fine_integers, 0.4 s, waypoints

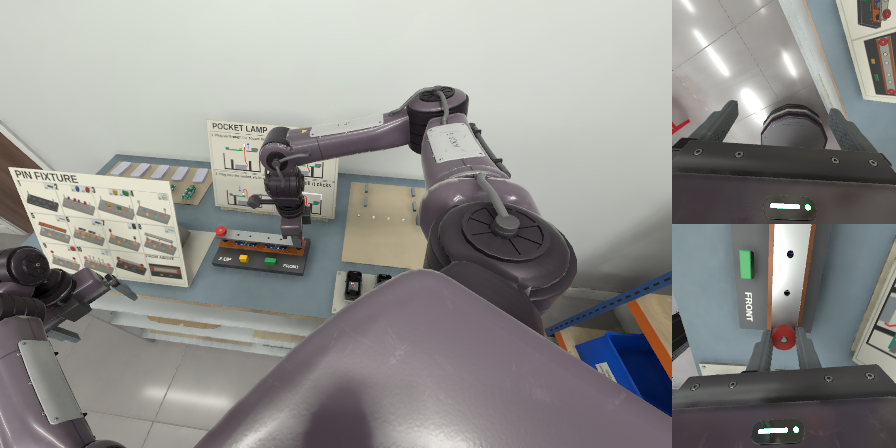R 454 -303 91, 0 0 -100, 68 -73 0, 27. L 621 129 106, 0 0 -100, 0 -100 0, 110. Base. Head -49 52. Camera 105 -59 680, 40 -47 -79, -76 -65 0
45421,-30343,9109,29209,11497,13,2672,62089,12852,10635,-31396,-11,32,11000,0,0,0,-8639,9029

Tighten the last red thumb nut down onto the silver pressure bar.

45487,-30308,9185,31309,-2409,-23,0,62101,12802,10650,-31406,-5,15,11000,-14,-2,-2,-8634,9029
